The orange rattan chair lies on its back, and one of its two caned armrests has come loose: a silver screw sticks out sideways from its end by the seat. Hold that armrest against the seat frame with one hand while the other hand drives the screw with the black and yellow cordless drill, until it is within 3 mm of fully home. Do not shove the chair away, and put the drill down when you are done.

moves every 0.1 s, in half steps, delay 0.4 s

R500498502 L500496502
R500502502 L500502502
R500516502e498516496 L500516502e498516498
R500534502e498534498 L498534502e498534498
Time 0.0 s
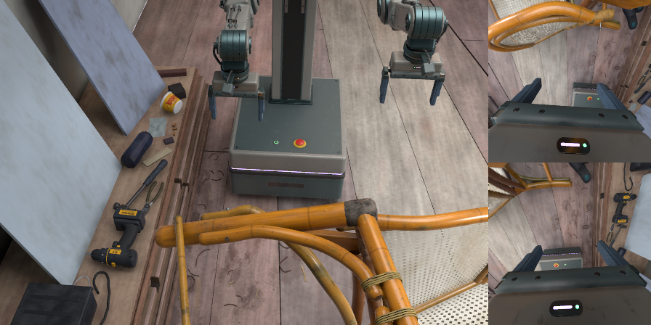C545 R491733521500600500401500511110e494695610 L597716513500600500401500511110e604695596

R498554502e498550498 L498554502e498550500
R498564502e496556500 L498562500e498556500
R498562502e498556498 L500562500e498556500
R500556502e498556498 L500556502e500556498
R500552502e498556496 L500552504e500556498
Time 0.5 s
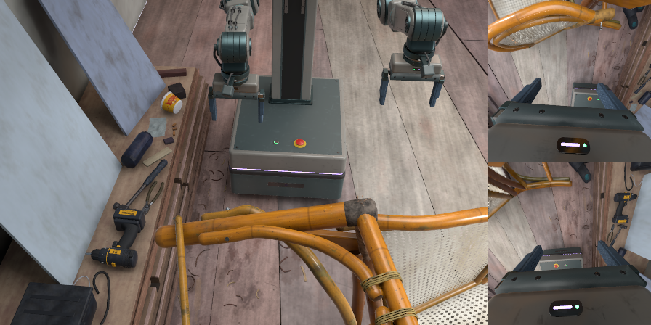C545 R491735521500600500401500511110e495697610 L597719513500600500401500511110e604697597

R500542502e500554494 L500542504e500554494
R500526500e500540494 L500526502e498538494
hold
hold
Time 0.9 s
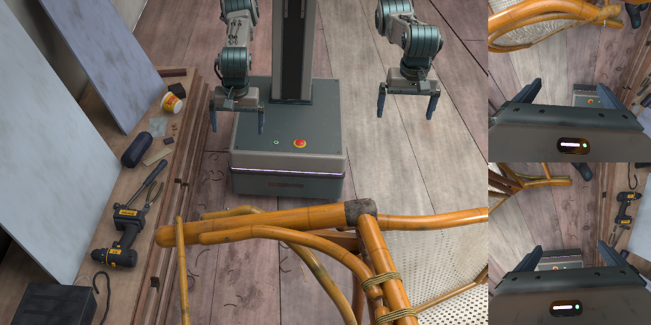C545 R491745521500600500401500511110e494706611 L596729512500600500401500511110e604706597

hold
hold
R488500504498500500478 L498502500498500500460
R474500505496500500500 L498504498494498500460
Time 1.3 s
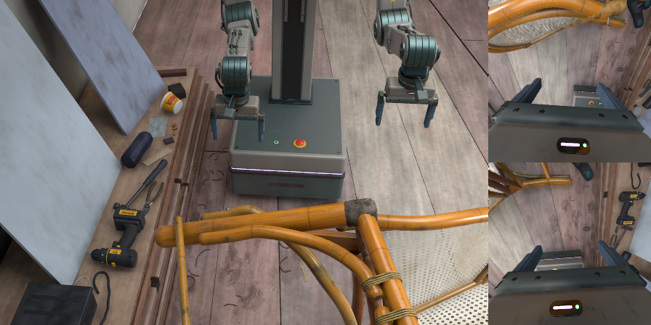C545 R491751521500600500401500511110e495713610 L597734513500600500401500511110e604713596

R448500510492500502500 L496508494488498500460
R423498513488502502500 L494512490482496499500
R395498516484502501500 L493518486476496499460
R377496517480502503500 L491524480470494501460
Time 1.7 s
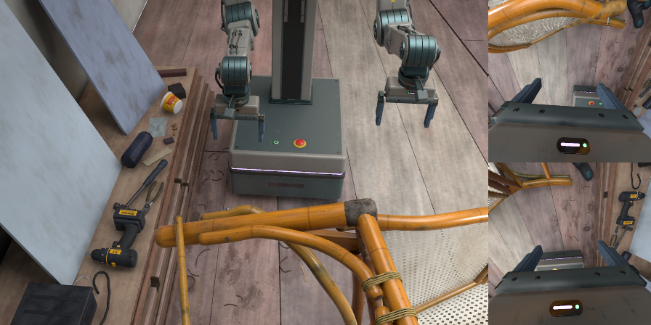C545 R491751521500600500401500511110e494713610 L597734513500600500401500511110e604713596

R367498519478502503500 L491530474464494501460
R363496518478502503500 L489534472460492500460
R361496520478502503500 L489536470458492500477
R361496520478502503500 L489536468456490500500
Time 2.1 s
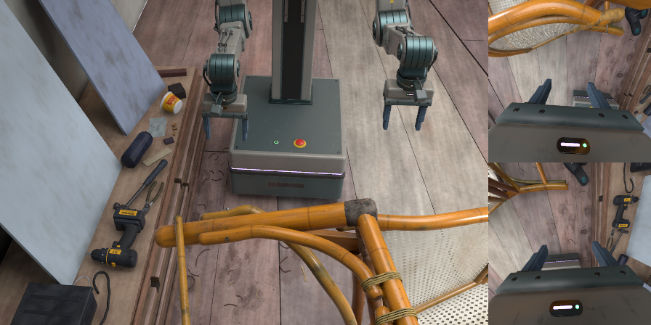C545 R481751523499600495401500511088e488716614 L596737511500600492400501509062e604715599

R361496520478502503500 L489536468454492500500
R361496520478502503500 L489534468454490500500
R361496520478502503500 L491534470454492500500
R361496520478502503500 L491534470454490500500
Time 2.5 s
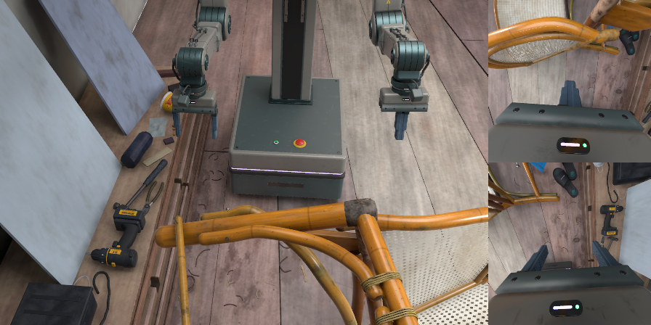C545 R460751525498598483401500512088e471720622 L595742506501596472400502505000e603719607

R361494518478502503500 L491534472454492500500
R361494520478502503500 L491532472456492500500
R361494520478502503500 L491530474458492500500
R363494520478502503500 L493526476462492500500
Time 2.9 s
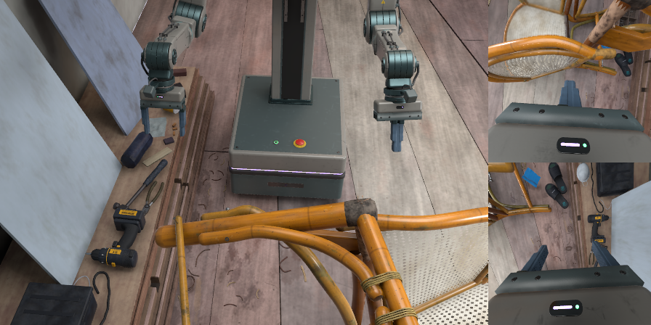C545 R438751528496596471401500513088e451721631 L593748501503587450400503499000e600723616

R375494519480502503500 L493522480466494501500
R389494515482502503500 L495518484472494501500
R415494513486502503500 L498512490480496499500
R440494510490502502500 L498506492486498499500
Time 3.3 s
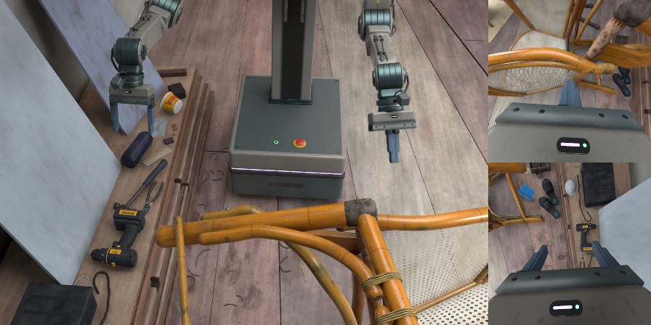C545 R416751531494592460401500514088e432716641 L591754496506572431400502494000e598726623

R466494507
hold
hold
L502500502
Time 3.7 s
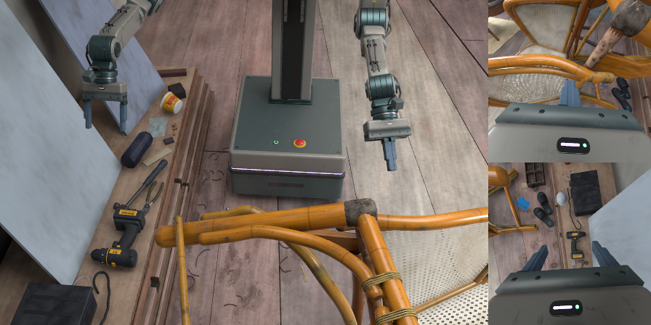C545 R398750533493587451401500515088e419710649 L590757493508560420400500490000e596727627

hold
hold
hold
hold
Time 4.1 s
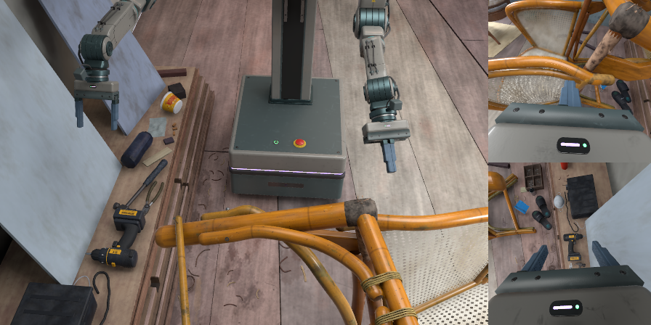C545 R393750534492586449401500516088e416708651 L590758492508557419400500490000e595727627

R504496502 L504496502
hold
R504494502
hold
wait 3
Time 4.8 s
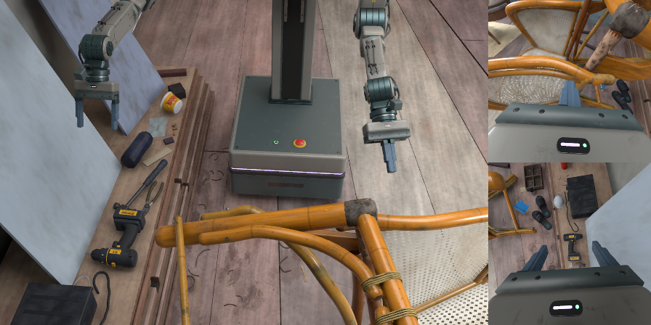C545 R393750534492586449401500516088e416708651 L590758493508557419400500490000e595727627

R502498502
R502500502 L502496502
R502504502e502508498 Le500506498
R502508500e502512498
R502510500e502516498
R502512500e502518498 Le500518498
R502516500e502522498 Le500520496
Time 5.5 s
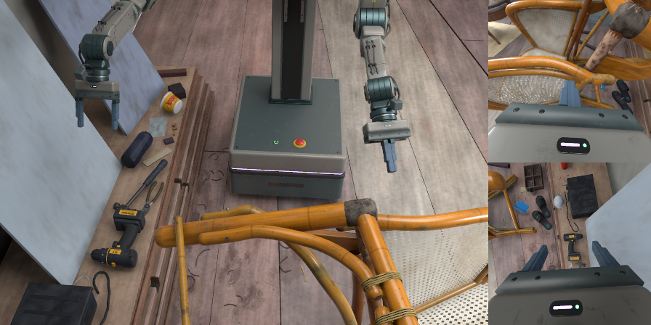C545 R394750534492586449401500516088e416708651 L590757493508557419400500490000e595727627

R502520502e502524498 Le500524496
R500524502e502528498 Le500526496
R500526502e500530498 Le498530496
R500530502e500534498 Le498532494
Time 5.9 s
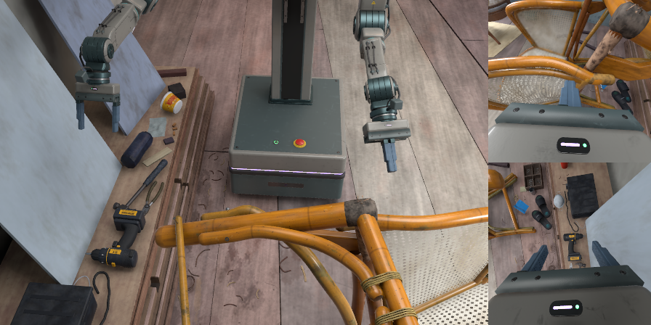C545 R394752534492586449401500516088e416710651 L590757493508557419400500490000e596729628

R502532500e502538498 Le498536494
R502534500e502540498 Le498538492
R502538500e502544498 Le498540492
R502540502e502546498 Le498542490
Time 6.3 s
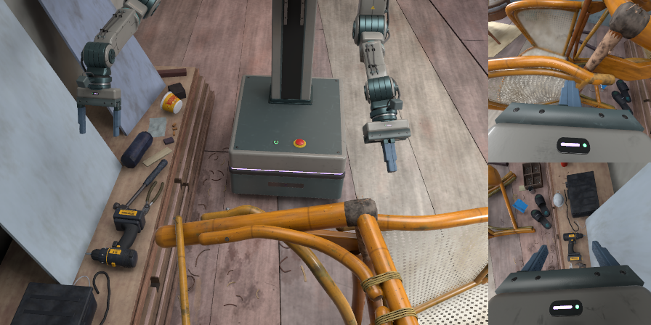C545 R393757534492586449401500516088e416714651 L590757493508558419400500490000e596733627

R502544502e502548500 Le498544490
R502546502e502550500 Le498546488
R502548502e502554498 L502496500e499548486
R502550500e502556498 Le499550484
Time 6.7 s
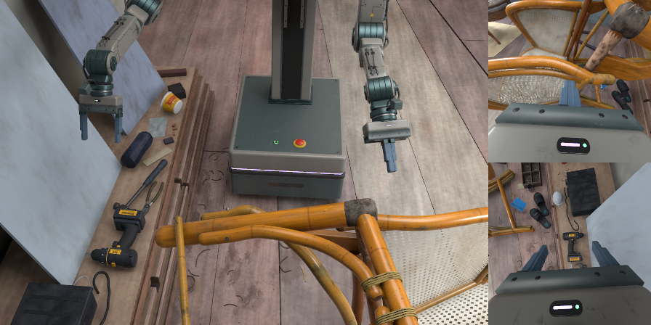C545 R394763534492586449401500516088e416720651 L590757493508558419401500490000e596739627

R500552500e502558498 Le499552484
R500554500e502558498 Le497552482
R500556502e502558498 Le497552482
R502556502e502558500 Le497550480
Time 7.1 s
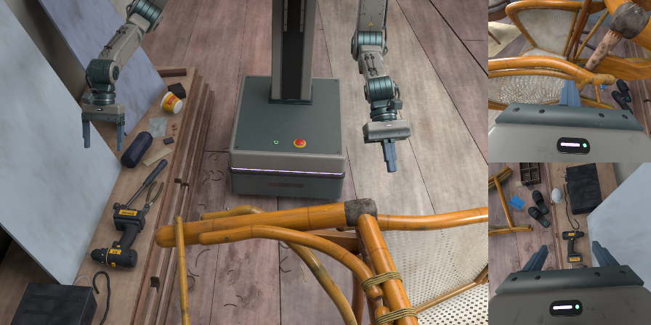C545 R394771534492586449401500516088e416728651 L590757493508557419400500490000e595746625

R502558502e504560500 Le497550480
R502560500e504560498 Le497550478
R502560500e504560498 Le497550478
R502558500e504560498 Le497548476
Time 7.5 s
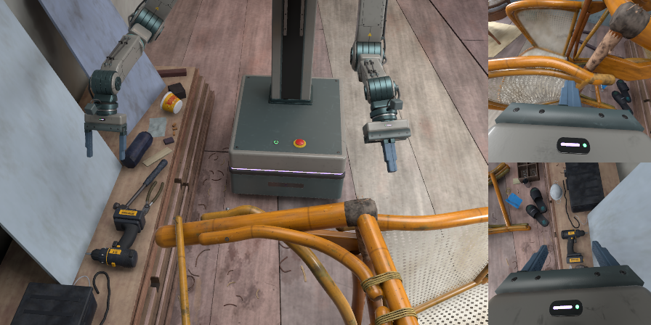C545 R393780534492586449401500516088e416737651 L591757493508557419401500490000e595754623

R500556502e502558498 Le497548476
R500554502e502558500 Le497548474
R500554502e502558500 Le497548474
R502554500e502558498 Le495546472
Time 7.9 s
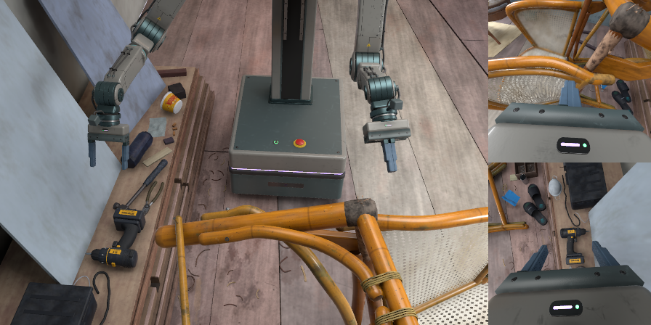C545 R394790534492586449401500516088e416746651 L591757493508557419401500490000e595762620

R502552500e502558498 Le495544472
R502552500e502558498 Le495544470
R500552502e502558500 Le495544470
R500554502e502558500 L500498502e495544470
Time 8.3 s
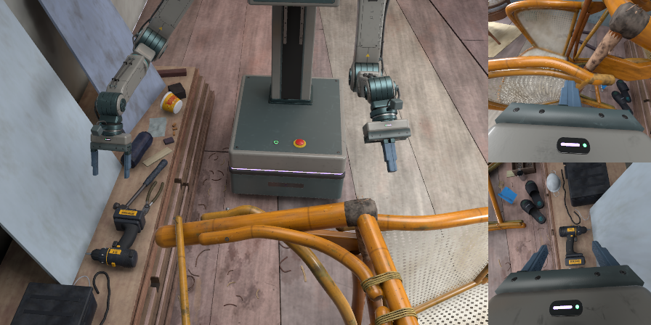C545 R393799534492586449401500516088e416755651 L591757493508557419400500490000e595770616

R500554502e502558500 Le495542468
R502554500e502558498 Le495540468
R502552500e502558498 Le497540466
R502552500e502558498 Le497540466
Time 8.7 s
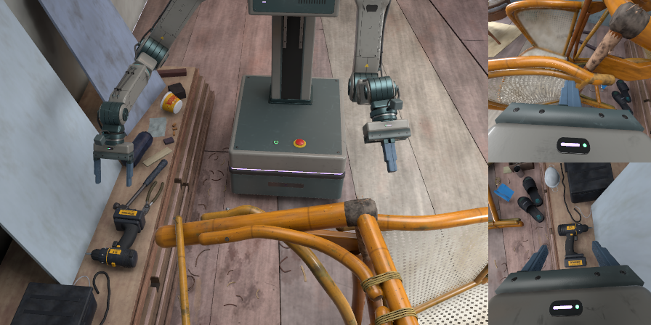C545 R394808534492586449401500516088e416764651 L591757493508557419401500490000e594777611

R500552500e502558500 Le497538466
R500554500e502558500 Le497536464
R500552500e500558500 Le497536464
R502550502e500558500 Le495536464
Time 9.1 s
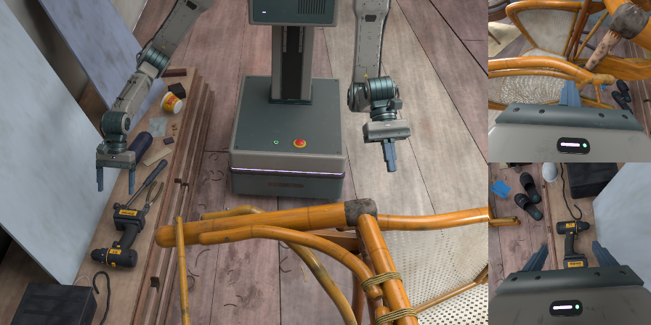C545 R394817534492586449401500516088e416773651 L590757493508557419400500490000e594784606

R502548502e498558500 Le495534464
R502546502e498556500 Le496534462
R500544500e498554500 Le495532464
R500540500e498550498 Le497528466
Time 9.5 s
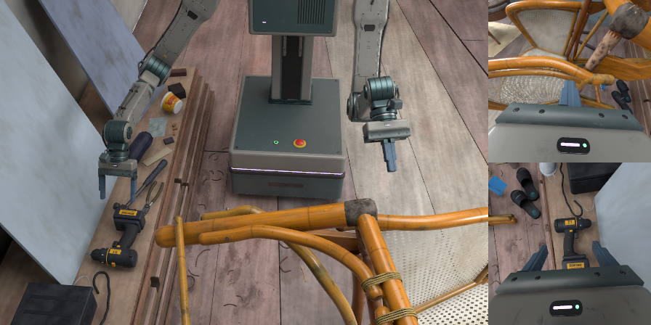C545 R394826534492586449401500516088e416782651 L590757493508557419400500490000e593789601

R500538500e500544498 Le497524472
R500534500e502540500 Le497520474
R502532500e502538500 L502500502e497518478
R502530500e502534500 Le499518480
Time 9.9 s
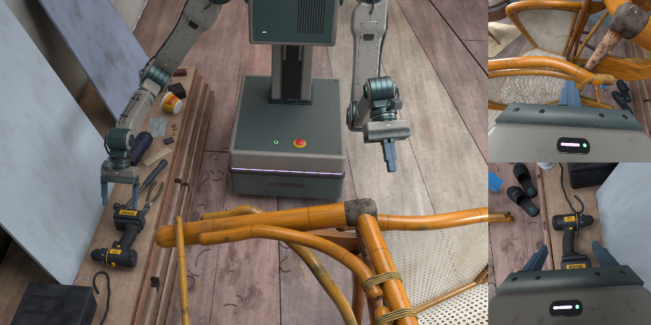C545 R394834534492586449401500516088e416791651 L590757493508557419400500490000e592795595

R502526500e502532500 Le499516482
R500524502e502528500 Le499512484
R500520502e502524500 Le499512486
R500516502e502520500
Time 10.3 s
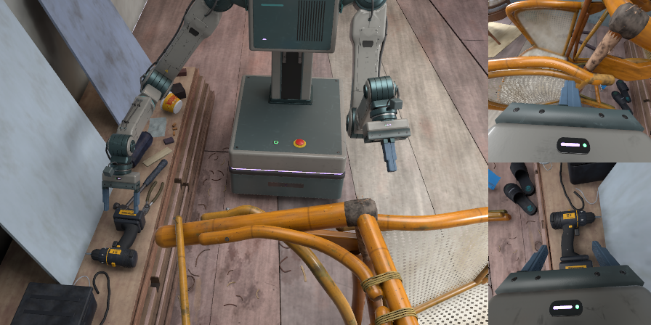C545 R394840534492586449401500516088e416797651 L590757493508557419401500490000e592798590

R500514500e502518498 L502500500
R500510500e502514498
R500506500
hold
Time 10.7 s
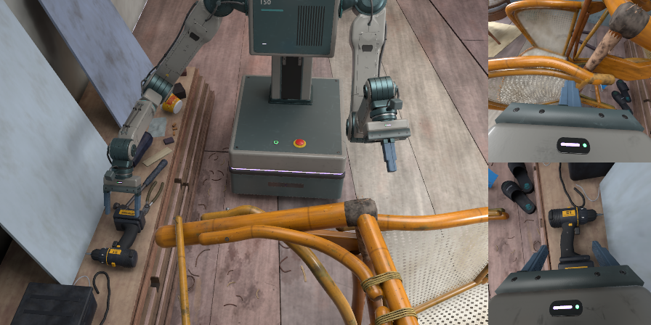C545 R394844534492586449401500516088e416802651 L590757493508557419400500490000e592800587

hold
R502500500
R500506496 L502502498
R498516490 L502504494
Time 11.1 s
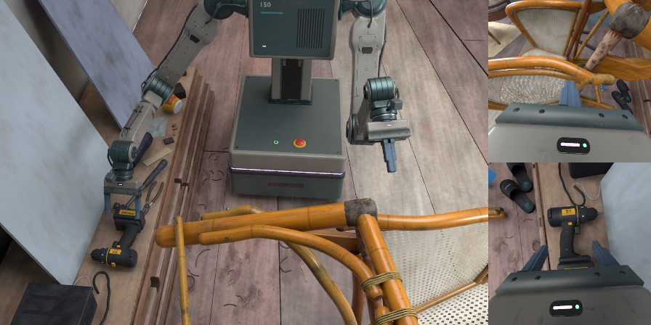C545 R394846534492586449401500516088e416804651 L590757493508557419401500490000e592801586

R497532480 L505510486
R495546472498500502500 L507516478
R491556466 L509520470
R492560462 L509524466
R491558464 L510526462
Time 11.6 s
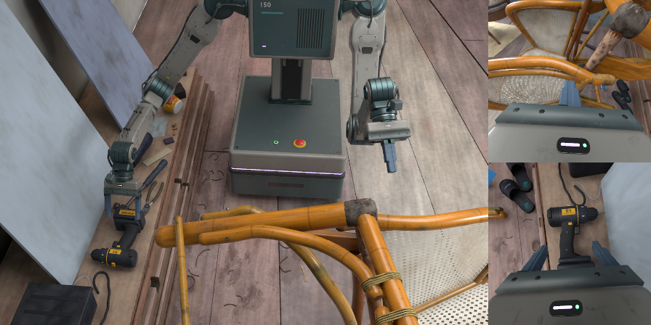C545 R393847534492586449401500516088e416804650 L591758492508557419401500490000e592802586

R495554464 L510526462
R495552468 L510526462
R497550468 L509526464
R495548470 L509524464
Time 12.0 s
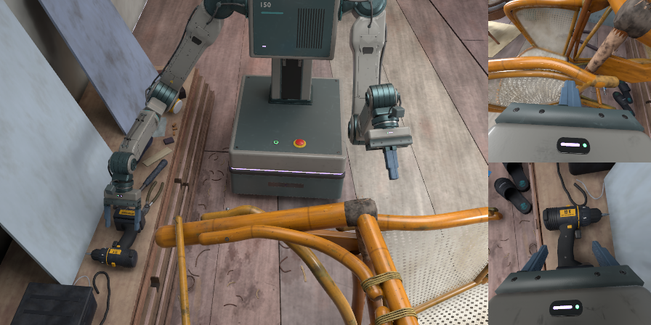C545 R392855529492585449401500516088e421807644 L591761488508558419400500490000e594802586

R497544472 L507522468
R497536478 L507516474
R497524484 L505510482
R498514492
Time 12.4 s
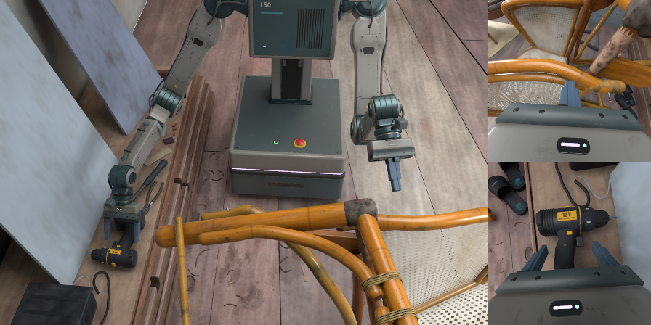C545 R391865523492585449401500516088e426807636 L593765482508558419401500490000e596801586

L502502496
hold
L500500502500500502500
R500496500 L500498502
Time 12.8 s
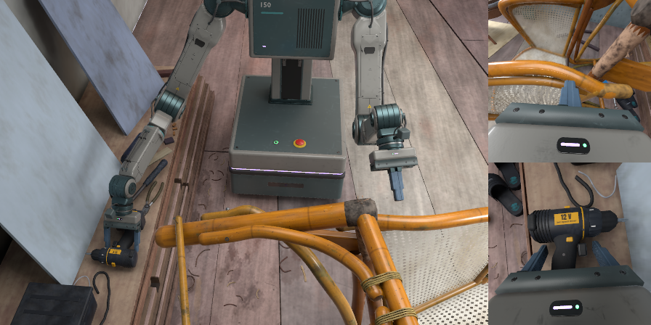C545 R391871519492585449401500516088e428806630 L594769477508558419401500490000e597801585

hold
hold
hold
hold
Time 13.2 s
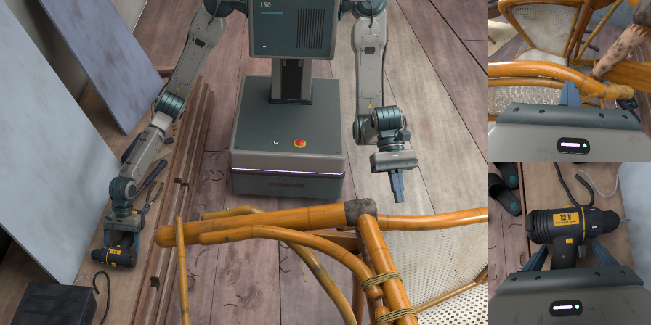C545 R391872519492585449401500516088e429806629 L594769477508557419400500490000e597801585

R498496500
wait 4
R500496500500500500460
R500496500500500500460
R500496500500500500460
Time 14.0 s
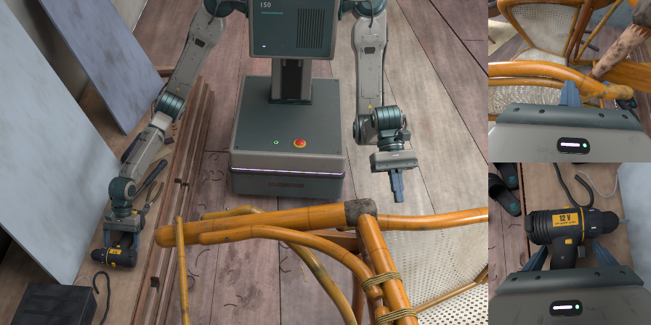C545 R390872519492585449401500516088e429806629 L594769477508558419400500490000e597801585

hold
R500496500500500500460
R500496502500500502460 L500498500
R498496502500500502490
R500496502500500502490
R498496502500500500490
hold
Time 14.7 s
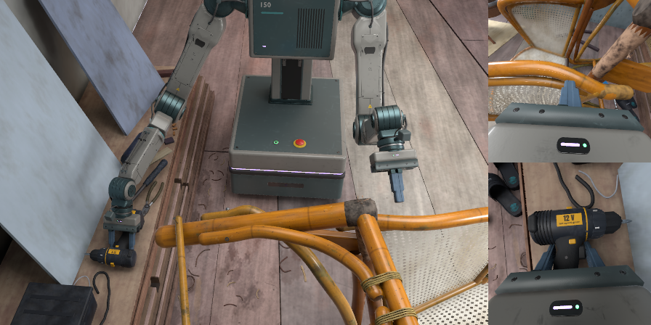C545 R390872518492585449401500516054e429806628 L594769477508558419401500490000e597801585

hold
hold
hold
hold
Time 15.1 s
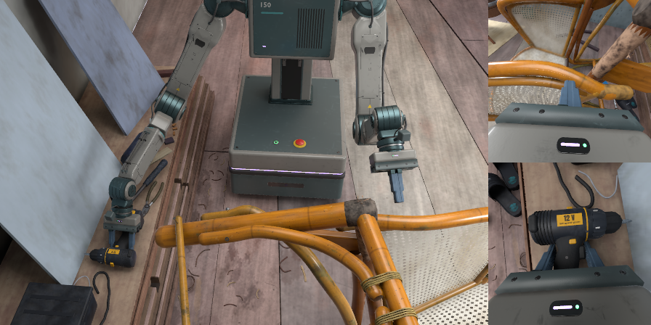C545 R390872518491585449401500516054e429806629 L594769477508558419400500490000e597801585

hold
hold
hold
hold
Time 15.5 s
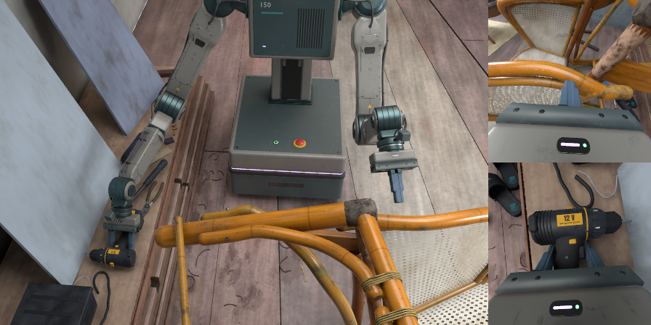C545 R390872518492585449401500516053e429806628 L594769477508558419400500490000e597801585

hold
hold
R500492502498498502500 L502498500
R500488504494498502500 L502500496
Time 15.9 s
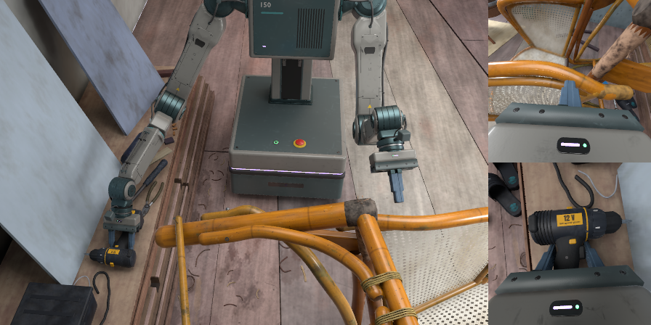C545 R390872518492585449401500516053e429806628 L594769477508558419400500490000e597801585

R500480504488498504500 L502504490
R502468506480500503500 L501508484
R502452506472498505500 L501512478
R504434510464496505500 L503514476
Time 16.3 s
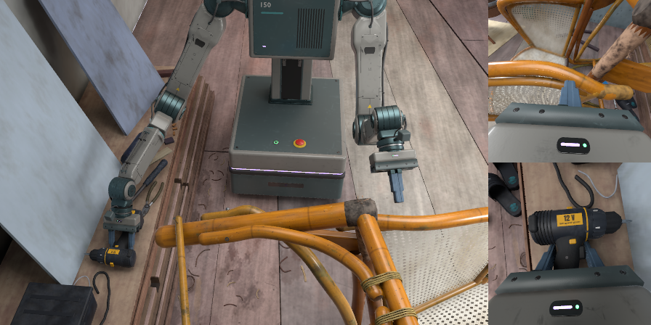C545 R390872518492585449401500516053e429806629 L594769477508558419400500490000e597801585

R506416512460492504500 L503514474
R509398516460488504500 L505512474
R517384517462482504500 L507508474
R523376517466476505500 L509504476
